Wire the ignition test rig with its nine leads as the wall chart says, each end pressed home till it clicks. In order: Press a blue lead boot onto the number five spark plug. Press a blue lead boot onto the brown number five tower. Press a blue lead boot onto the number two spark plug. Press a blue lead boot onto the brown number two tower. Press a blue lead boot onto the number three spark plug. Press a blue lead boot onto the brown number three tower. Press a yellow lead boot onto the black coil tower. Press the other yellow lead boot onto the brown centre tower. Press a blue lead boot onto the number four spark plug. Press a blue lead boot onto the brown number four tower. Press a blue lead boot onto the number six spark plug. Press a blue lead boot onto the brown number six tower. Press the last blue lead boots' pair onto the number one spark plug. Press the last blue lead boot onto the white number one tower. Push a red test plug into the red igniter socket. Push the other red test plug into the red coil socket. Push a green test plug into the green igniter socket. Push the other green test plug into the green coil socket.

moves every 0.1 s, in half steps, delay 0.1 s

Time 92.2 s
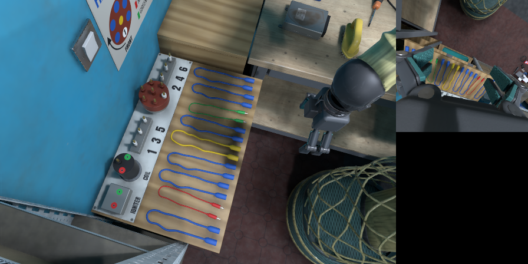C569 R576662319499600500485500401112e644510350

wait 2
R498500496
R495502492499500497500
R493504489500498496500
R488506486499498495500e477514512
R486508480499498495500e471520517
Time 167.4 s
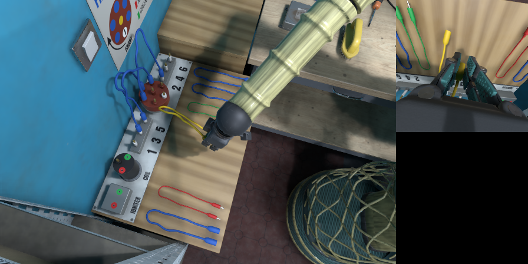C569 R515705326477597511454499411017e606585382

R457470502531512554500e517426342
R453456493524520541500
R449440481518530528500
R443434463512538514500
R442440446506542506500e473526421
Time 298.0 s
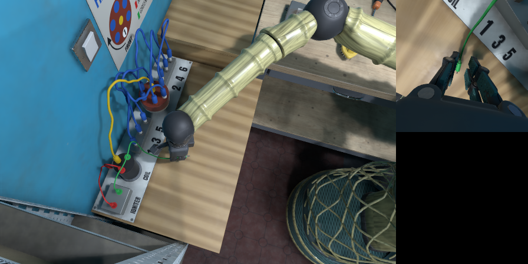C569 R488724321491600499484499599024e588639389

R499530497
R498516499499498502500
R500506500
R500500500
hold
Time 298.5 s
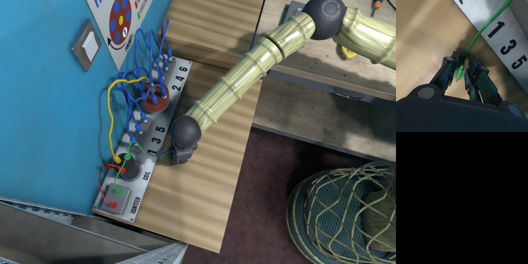C569 R488731320485599497478499598024e589642391

hold
hold
hold
R500500500500500500476
hold
hold
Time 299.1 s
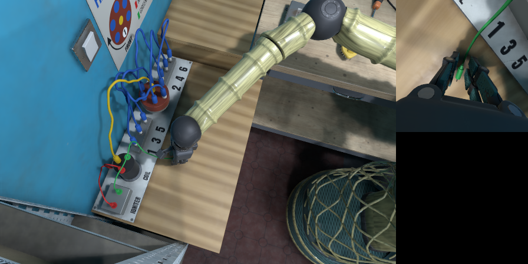C569 R488731320485599497478500598019e589642391

hold
hold
hold
R501486498
R501462498501500503500
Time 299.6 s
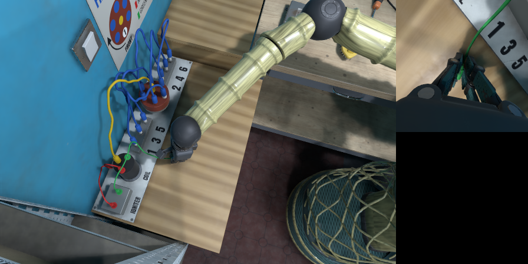C569 R488731320485599497478500598011e589642391

R499436486498502515500
R497418466492506537500
R498408450488508554500
R502408443487508564500
R498416445487506564500e527430517
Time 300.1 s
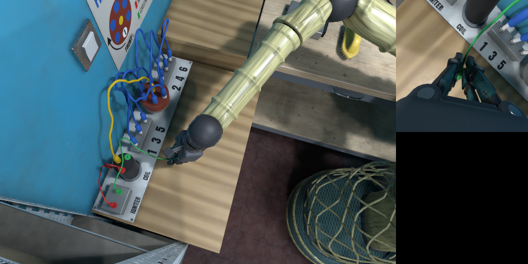C569 R487712313456590494483498599011e593631397

R493434458487506560500e519428495
R484446472488504554500e511440486
R471458490491504553500e504486500
R457464505491504553500e496544518
R441476525491504553500
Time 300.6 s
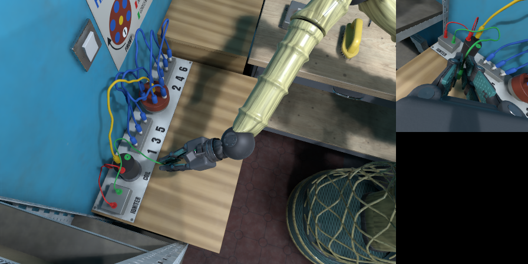C569 R482696305417555491489499599011e598617397

R427486540491504553500
R422494539494502548500
R422498532495502539500
R426504518496502526500
R430508507499502513500
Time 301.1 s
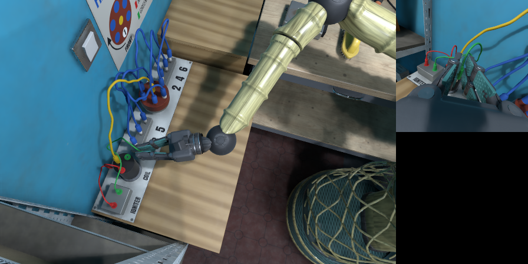C569 R463693314402518491491500600011e595640402

R442508500
R457508497501500503500
R475504499
R489502503
hold
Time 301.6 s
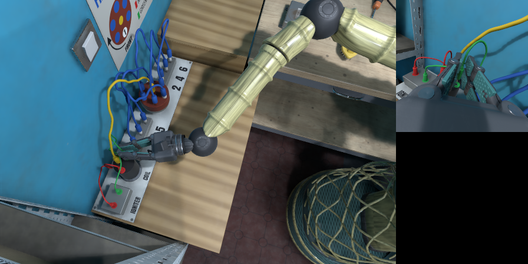C569 R452695314401513491491500600011e591647396

R500500500
hold
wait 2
R500508500499500502500
R500518500498500503500
R500522500
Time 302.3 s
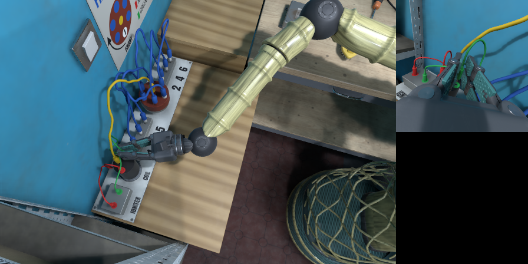C569 R451696314401513491491500600011e591648396

R500518500
R500512500
hold
hold
hold
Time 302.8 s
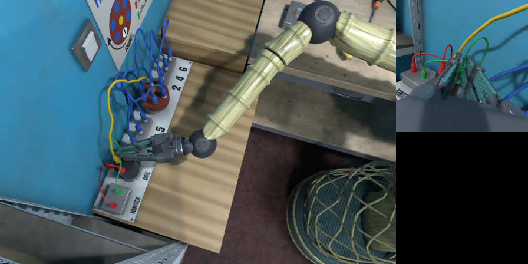C569 R451699314401511491491500600011e590652396

hold
R499510497
R499514497
R499520497
R501524498
R499520497
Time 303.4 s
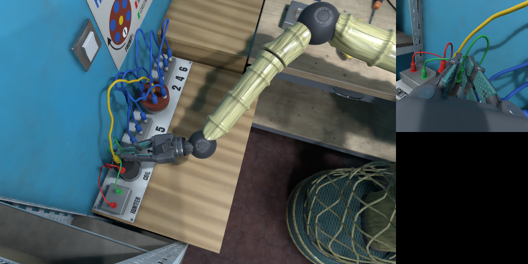C569 R451700314401511491491500600011e590653396

R499514497
R499504497
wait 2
R501500498
R501498498
hold
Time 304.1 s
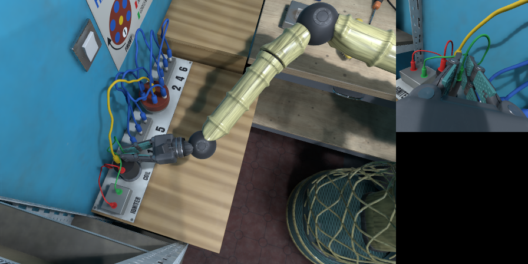C569 R451701314401512491491500600011e590653396

hold
hold
hold
R500496496
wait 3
R502496497499500502510
R502496497499500502509
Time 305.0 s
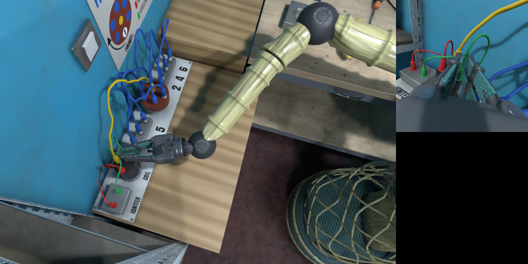C569 R451701314401512491491500600011e590653395

hold
hold
R502500501
R509496501
R520494503
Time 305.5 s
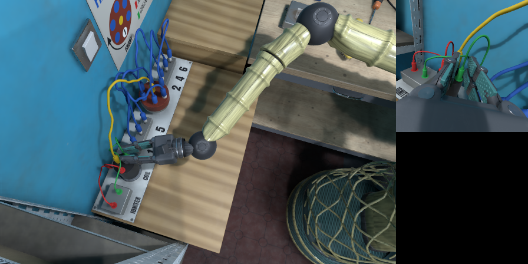C569 R452701313401511491491500600020e590653396

R537490504501500498500
R553486502500500496500
R564482492501500487500e518442525
R572484478504500474500e513420510
R576482464507500462500
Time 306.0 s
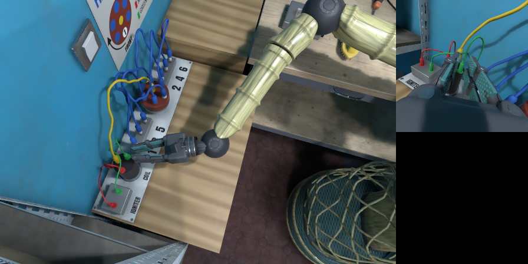C569 R463699313402516491491501600020e594646401

R574486459508500456500
R560488464507500462500
R541494476503500472500
R520500486500500484500
R507500497
